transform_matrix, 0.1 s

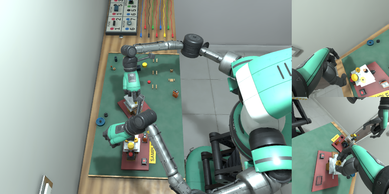R 554 -183 145, 1 0 -100, -15 99 0, 17, tips 15 30 125, 24 63 125, 6 62 125, -10 42 57, -22 42 52. L 606 80 213, 0 0 -100, -100 0 0, 38, tips 15 -10 114, 15 -83 115, 6 -43 74, -10 -41 66, -22 -39 60. Base. Camera 488 522 1157, 2 -57 -82, -100 -2 0
right matrix: -0.988 -0.154 0.006 0.554 -0.154 0.988 0.002 -0.183 -0.006 0.001 -1.000 0.145; gripper: 0.017; thumb: 0.015 0.030 0.125; index: 0.024 0.063 0.125; middle: 0.006 0.062 0.125; ring: -0.010 0.042 0.057; little: -0.022 0.042 0.052
left matrix: 0.004 -1.000 0.000 0.606 -1.000 -0.004 0.000 0.080 0.000 0.000 -1.000 0.213; gripper: 0.038; thumb: 0.015 -0.010 0.114; index: 0.015 -0.083 0.115; middle: 0.006 -0.043 0.074; ring: -0.010 -0.041 0.066; little: -0.022 -0.039 0.060
base: 0.000 0.000 0.000

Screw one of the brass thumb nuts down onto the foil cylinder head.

right matrix: -0.843 -0.538 0.006 0.553 -0.539 0.843 -0.001 -0.182 -0.005 -0.004 -1.000 0.145; gripper: 0.016; thumb: 0.015 0.031 0.124; index: 0.024 0.062 0.125; little: -0.022 0.042 0.051
left matrix: 0.004 -1.000 -0.001 0.606 -1.000 -0.004 -0.001 0.080 0.001 0.001 -1.000 0.213; index: 0.015 -0.082 0.115; middle: 0.006 -0.044 0.074; little: -0.021 -0.039 0.060
